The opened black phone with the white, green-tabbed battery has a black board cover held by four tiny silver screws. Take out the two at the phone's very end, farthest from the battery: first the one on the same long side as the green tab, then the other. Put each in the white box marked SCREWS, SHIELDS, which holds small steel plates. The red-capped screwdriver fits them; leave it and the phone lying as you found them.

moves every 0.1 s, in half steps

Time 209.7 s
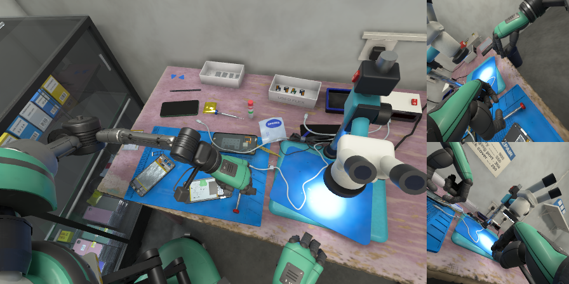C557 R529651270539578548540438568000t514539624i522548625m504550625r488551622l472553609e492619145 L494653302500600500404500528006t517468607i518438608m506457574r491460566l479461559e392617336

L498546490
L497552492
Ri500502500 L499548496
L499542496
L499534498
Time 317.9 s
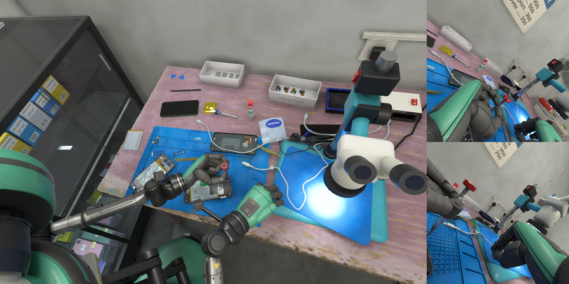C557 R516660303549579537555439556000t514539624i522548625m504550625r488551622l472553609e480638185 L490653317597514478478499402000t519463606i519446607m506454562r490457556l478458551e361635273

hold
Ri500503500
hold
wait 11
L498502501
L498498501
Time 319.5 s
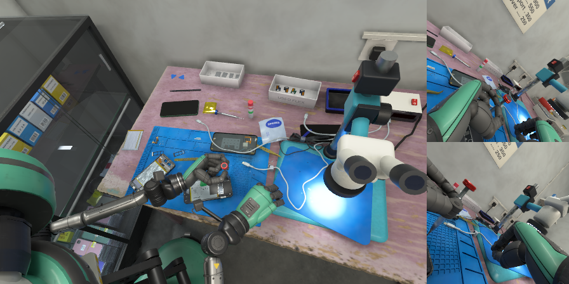C557 R516660303549579537555439556000t514539624i521548625m504550625r488551622l472553609e480638185 L490653317596514478478499402000t518463606i519446607m506454562r490457556l478458551e361635274

L500496500
L501492502499502498500
L500488500499508498500
L500488500500516500500
L500490500500526500500
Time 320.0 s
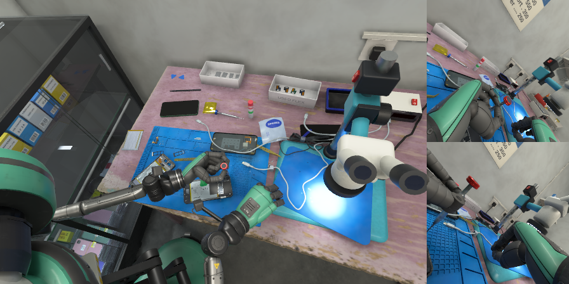C557 R516660303549579537555439556000t514539624i521549625m504550625r488551622l472553609e480638185 L490651317595514472472498404000t517463606i519446608m506454562r490457556l478458551e358634282

L501492502500534500500
L501496502500538500500
L500498500500538500500
L500500500501538502500e505472577
L501500502501538502500e513472574
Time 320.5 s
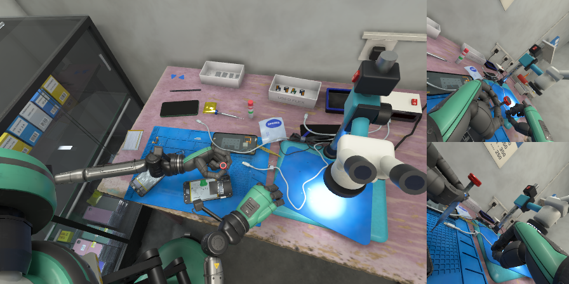C557 R516660303549579537555439556000t514540624i521549625m504550625r488551622l472553609e480638185 L489650316578514439439498421000t517463606i519446608m506454562r490457556l478458551e357626306

L500500503500536500500
L500498503500536500500
L500500500500536500500
L500500500501536502500
L501500502501536502500
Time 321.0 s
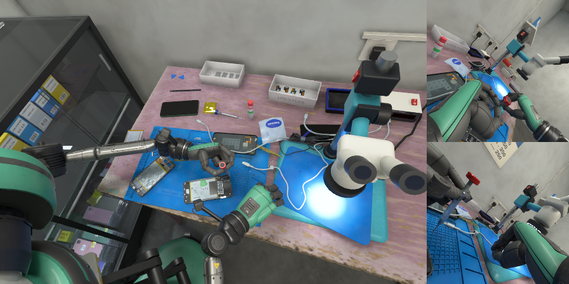C557 R516660303549579537555439556000t514540624i521549625m504550625r488551622l472553609e480638185 L488649315553513416416498446000t517463606i519446608m506454562r490457556l478458551e364622320

Ri501502500 L501500502501538502500
L500500500500538500500
L500500500500536500500
L502500499501536502500
L502498499501536502500
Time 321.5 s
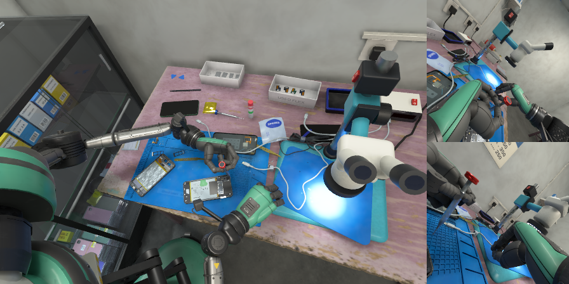C557 R516660303549579537555439556000t514540624i522548625m504550625r488551622l472553609e480638185 L487649315521513403402498479000t517463606i519446608m506454562r490457556l478458551e377621328

L500498500500536500500
L500498500500536500500
L503500500501538502500t504485491
L502500499501538502500
L502498499500536500500
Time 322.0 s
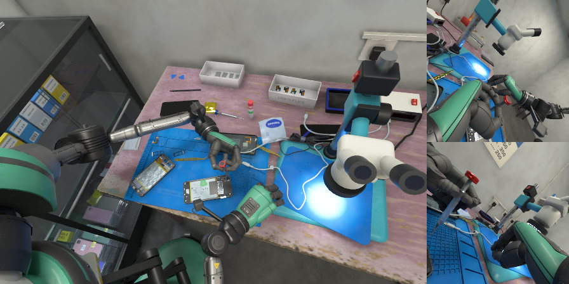C557 R516660303549579537555439556000t514540624i522548625m504550625r488551622l472553609e480638185 L486649315486513402401498514000t518463606i519446607m506454562r490457556l478458551e395622331

L502498499500536500500
L502498499501538502500
L500500497501536502500e574482504
L499502498500528500500
L500502500502520499500
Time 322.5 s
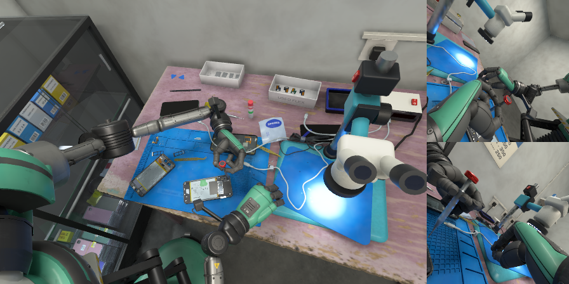C557 R516660303549579537555439556000t514540624i522548625m504550625r488551622l472553609e480638185 L485649315458512410410498543000t518463606i519446607m506454562r490457556l478458551e414619332

L500504500502510499500
L500508500
Ri500502500 L499508498
hold
L500500500
hold
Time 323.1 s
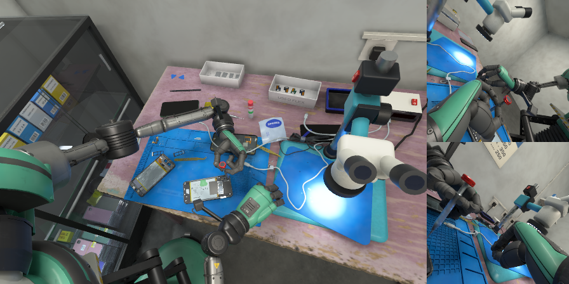C557 R516660303549579537555439556000t514539624i522548625m504550625r488551622l472553609e480638185 L485651315455513412411499545000t518463606i519446607m506454562r490457556l478458551e418618331

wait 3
L498500501
L498502501
L498502501
L498502501
hold
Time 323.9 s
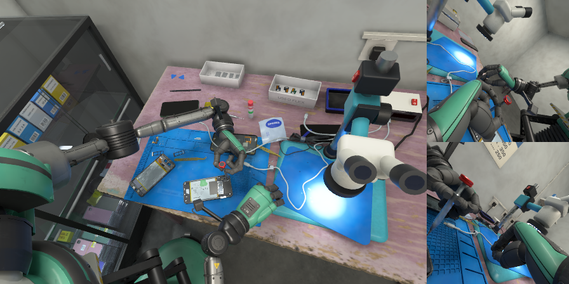C557 R516660303549579537555439556000t514539624i522548625m504550625r488551622l472553609e480638185 L485651315455513411411499545000t518463606i519446607m506454562r490457556l478458551e418618331

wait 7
L498500501
hold
L500502500
hold
L500504497
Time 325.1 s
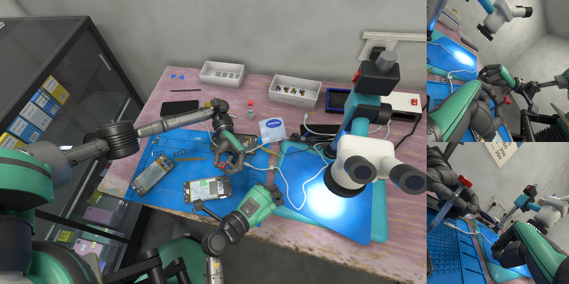C557 R516660303549579537555439556000t514539624i522548625m504550625r488551622l472553609e480638185 L485652315455513412411499545000t518463606i519446607m506454562r490457556l478458551e418618331

L504506495
L507506495503500500500
L505506497
hold
L500504500500500500500
hold
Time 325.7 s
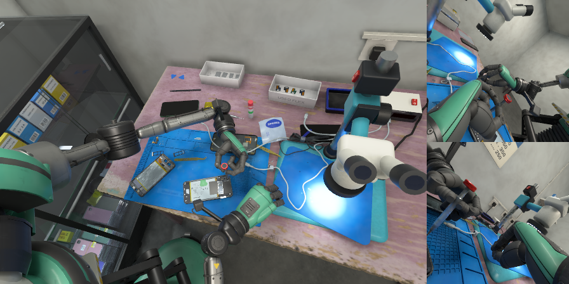C557 R516660303549579537555439556000t514539624i522548625m504550625r488551622l472553609e480638185 L486652314455515412411499545000t519463605i519446607m506454562r490457556l478458551e419618330

hold
L499506498500492500500
L499506498500484500500
Ri500503500 L497506502498478501500
L497506502498472501500
